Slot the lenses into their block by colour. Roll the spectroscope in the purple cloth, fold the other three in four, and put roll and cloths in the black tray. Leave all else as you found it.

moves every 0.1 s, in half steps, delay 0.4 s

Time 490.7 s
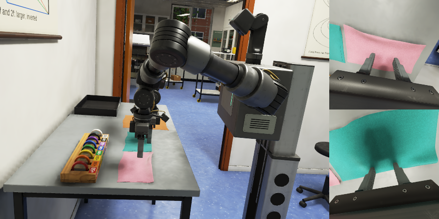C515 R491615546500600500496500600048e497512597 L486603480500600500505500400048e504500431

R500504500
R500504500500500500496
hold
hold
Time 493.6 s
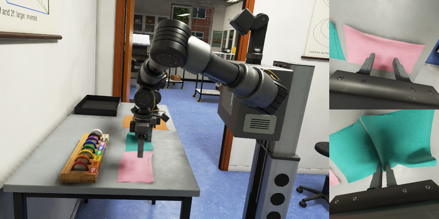C515 R491615546500600500495500600011e497512597 L486603480500600500505500400048e504500431

R499506502501500498496
hold
R501504503500500500500
hold
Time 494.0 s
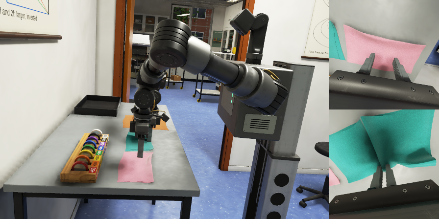C515 R491615546500600500496500600010e497512597 L486603480500600500505500400048e504500431

hold
hold
hold
R499496502
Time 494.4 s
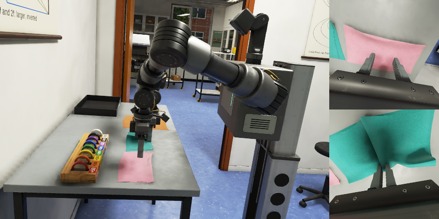C515 R491615546500600500496500600010e497512597 L486603480500600500505500400048e504500431

R499492502
R499488502
R502484501501500498495
R502482501
R500482500
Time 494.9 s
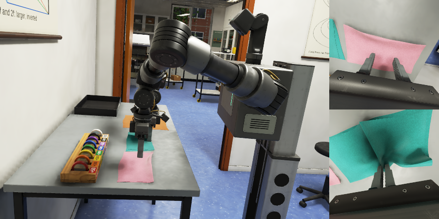C515 R491614546500600500496500600003e497512598 L486603480500600500505500400048e504500431

R500482500
R500482500
R500482500
R500482500
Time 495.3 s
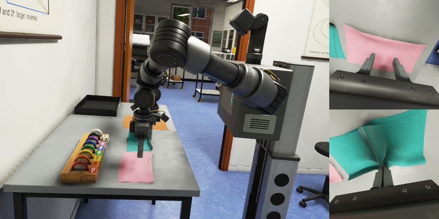C515 R491611546501600500496500600002e497510598 L486603480500600500505500400048e504500431

R500482500
R500482500
R500484500
R500486500
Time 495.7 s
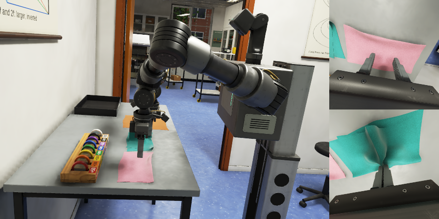C515 R491607546501600500496500600002e498507599 L486603480500600500505500400048e504500431

R500490500
hold
hold
hold
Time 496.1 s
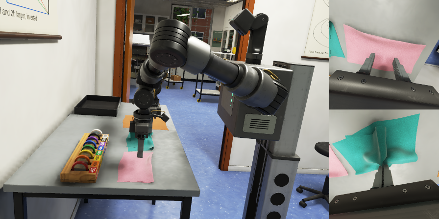C515 R491604546501600500496500600002e499504599 L486603480500600500505500400048e504500431

R502508501
R503516499
R503522499499500502500
R503522499
R504522500
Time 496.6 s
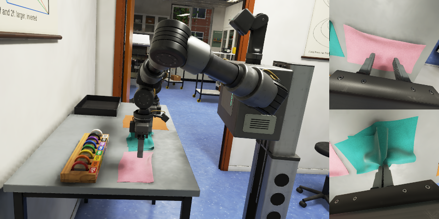C515 R491603546501600500496500600002e499504599 L486603480500600500505500400048e504500431

R503522499
R503522499
R504522500
R506520501
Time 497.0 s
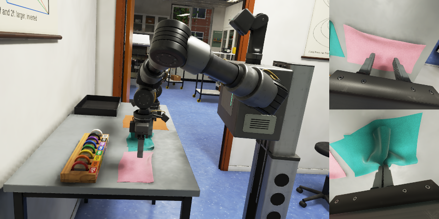C515 R492608546500600500496500600002e498507599 L486603480500600500505500400048e504500431

R506516502
R504510502502500501500
hold
hold
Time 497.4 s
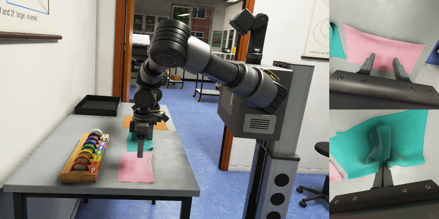C515 R492612546500600500496500600002e497510598 L486603480500600500505500400048e504500431

hold
hold
R500504500
R500506500
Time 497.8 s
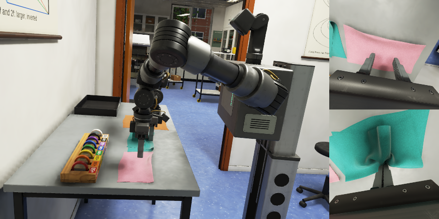C515 R493614546500600501496499600002e497512598 L486603480500600500505500400048e504500431

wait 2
R500502500
R500502500500500500510
R500502500500500500507
R500500500500500500512
hold
R500500500
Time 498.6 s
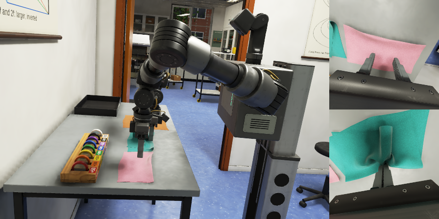C515 R493614546499600501496499600002e497512597 L486603480500600500505500400048e504500431

R500502500
R500502500498500499507
R500502500
R500502500500500500508
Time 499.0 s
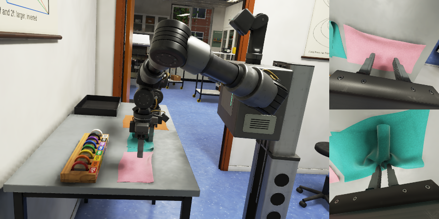C515 R493614546499600501496499600016e497512597 L486603480500600500505500400048e504500431

hold
R500502500500500500508
hold
R499502502500500500508
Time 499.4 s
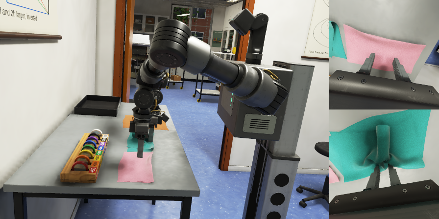C515 R493615546500600500496500600029e497513598 L486603480500600500505500400048e504500431

hold
R502502501500500500508
hold
hold
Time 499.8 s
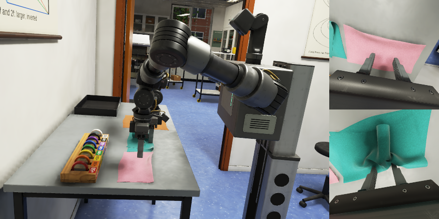C515 R493615546500600500496500600045e497513598 L486603480500600500505500400048e504500431

R500502500
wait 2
R500490500
R498478499
R494470499
R490468498500500500503
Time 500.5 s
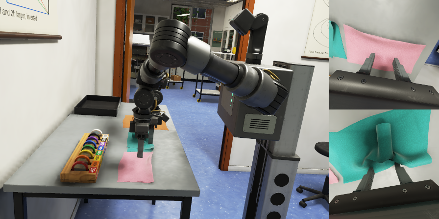C515 R493615546500600500496500600055e497513598 L486603480500600500505500400048e504500431

R483470499
R477474499501500498505
R474476500
R472476499500500500500
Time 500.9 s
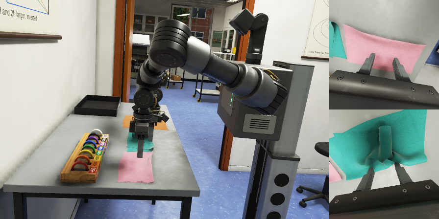C515 R492611546500600500496500600055e497510598 L486603480500600500505500400048e504500431

R470482498
R468490499500500500504
R466496499
R464500498
